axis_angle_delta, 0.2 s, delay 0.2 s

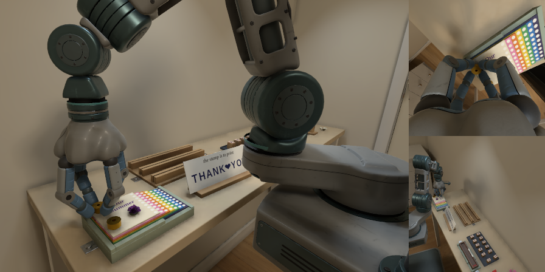R 356 382 861, 0 0 -100, -95 -31 0, 20, tips 0 -20 158, 18 0 158, 0 19 158, -21 0 158. Base. Camera -45 471 1106, 74 -61 -29, -63 -77 4

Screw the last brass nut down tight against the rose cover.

position: 0.1 0.1 -0.1; rotation: 0.00 0.00 -1.00 51.2; gripper: 0.1; thumb: 0.0 1.5 -0.7; index: -1.9 0.0 -1.1; middle: 0.0 -1.6 -1.0; ring: 1.9 0.0 -1.1
base: 0.0 0.0 0.0
